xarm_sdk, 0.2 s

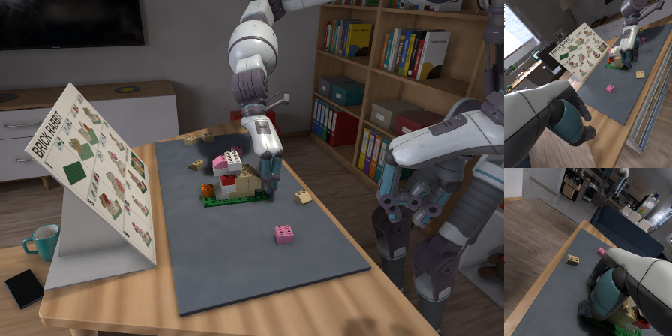R 577 -40 31, 0 3 -100, 12 99 3, 23, tips 22 28 153, 22 88 155, 8 54 93. L 510 347 179, 0 0 -100, -85 53 0, 4, tips 22 -40 153, 24 -75 155, 9 -54 93. Camera 864 662 471, -29 -84 -47, -95 32 1
right.set_servo_cartesian([577.0, -40.1, 30.8, 178.2, -0.1, 173.2])
right.set_gripper_position(163)
right.move_thumb(21.7, 27.9, 153.4)
right.move_index(22.4, 88.1, 154.6)
right.move_middle(8.5, 54.3, 93.2)
left.set_servo_cartesian([509.6, 346.9, 178.9, 179.9, -0.1, -122.3])
left.set_gripper_position(27)
left.move_thumb(21.5, -40.4, 153.3)
left.move_index(23.7, -75.3, 155.0)
left.move_middle(8.7, -54.1, 93.0)

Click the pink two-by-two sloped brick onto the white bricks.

right.set_servo_cartesian([590.3, -40.9, 30.8, 178.1, -0.1, 173.2])
right.set_gripper_position(164)
right.move_thumb(21.4, 28.1, 153.1)
right.move_index(22.3, 88.3, 154.6)
right.move_middle(8.4, 55.1, 92.8)
left.set_servo_cartesian([510.1, 346.7, 178.7, 179.9, -0.1, -122.3])
left.set_gripper_position(24)
left.move_thumb(21.7, -40.4, 153.3)
left.move_index(23.6, -75.4, 155.3)
left.move_middle(8.8, -54.1, 93.1)
